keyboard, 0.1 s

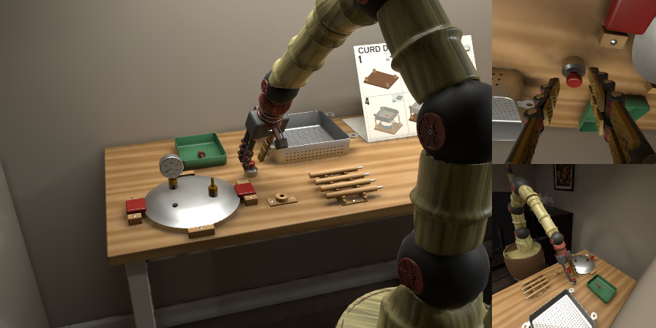R 8 603 1151, -23 87 44, -89 -1 -45, 40. Base. Camera 664, -1 48 88, 100 2 0

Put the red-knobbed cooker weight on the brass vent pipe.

> a1 f5 w3 x4
